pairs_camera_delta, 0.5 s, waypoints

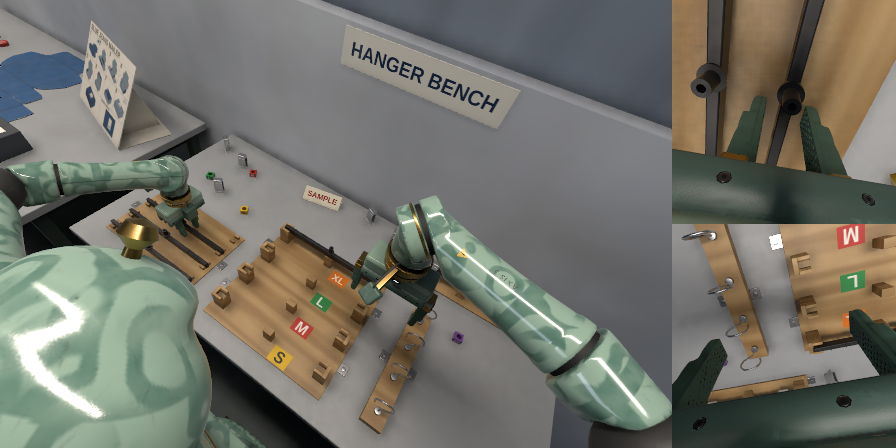R 88 139 559, -14 63 76, -83 -49 26, 110. L -424 11 881, -13 63 77, 54 -60 59, 32. Base. Camera 751, 14 -63 -76

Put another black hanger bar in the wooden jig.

R: position x=+0 y=+0 z=+0 | L: position x=+1 y=-3 z=-5 rotation rx=-0.1 ry=+0.0 rz=+0.0 grip=-32 | base forward=+0 left=+0 turn_left=+0.0
